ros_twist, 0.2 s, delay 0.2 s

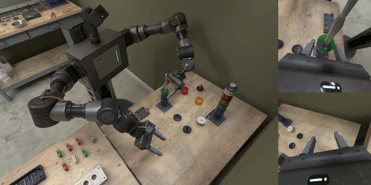R 722 -243 188, 68 28 -68, 38 -93 0, 62. L 536 73 129, -26 -68 -68, -94 35 0, 62. Base. Camera 880 -498 862, -48 48 -73, 76 64 -8

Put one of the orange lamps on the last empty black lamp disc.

right_twist: {linear: {x: 0.000, y: 0.000, z: 0.000}, angular: {x: 0.00, y: 0.00, z: 0.00}}
right_gripper: {position: 0.062}
left_twist: {linear: {x: 0.038, y: 0.109, z: 0.120}, angular: {x: 0.00, y: 0.00, z: 0.00}}
left_gripper: {position: 0.062}
cmd_vel: {linear: {x: 0.000, y: 0.000}, angular: {z: 0.00}}
